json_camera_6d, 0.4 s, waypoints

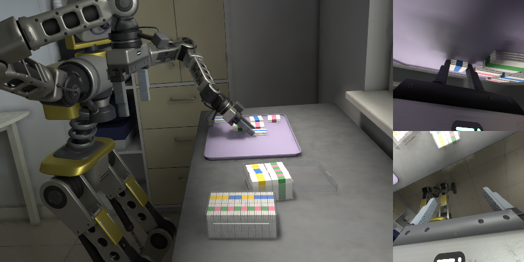R -134 -61 849, 8 94 33, -24 34 -91, 110. L 207 -4 1471, 75 65 11, 16 -34 93, 38. Base. Camera 518, -8 -94 -33
{"right": {"position": [-0.134, -0.061, 0.849], "rotation": [0.966, 0.003, -0.257, -0.243, 0.337, -0.909], "gripper": 0.110}, "left": {"position": [0.207, -0.004, 1.471], "rotation": [-0.638, 0.681, 0.359, 0.161, -0.338, 0.927], "gripper": 0.038}, "base": [0.000, 0.000, 0.000]}

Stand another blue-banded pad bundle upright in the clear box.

{"right": {"position": [-0.134, -0.061, 0.849], "rotation": [0.966, 0.004, -0.257, -0.243, 0.337, -0.909], "gripper": 0.110}, "left": {"position": [0.206, -0.014, 1.467], "rotation": [-0.638, 0.681, 0.360, 0.161, -0.339, 0.927], "gripper": 0.036}, "base": [0.000, 0.000, 0.000]}
